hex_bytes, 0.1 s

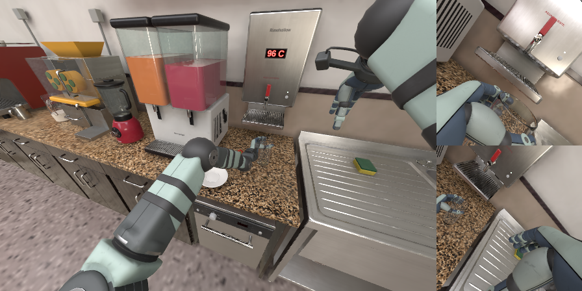R 284 148 326, 0 100 0, 51 0 86, 81, tips 13 -10 103, 18 89 104, 3 90 105, -11 90 102. L 248 406 605, 96 -1 29, 29 0 -96, 52, tips 14 -7 104, 17 -72 105, 3 -72 105, -11 -72 102. Camera 543, 0 58 82, 100 0 0

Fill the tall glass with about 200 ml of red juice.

8008008008008008000008008008008008008008008008008008008008B47EC7C181C7FC7FC8E0800800800800800800800800800800800800
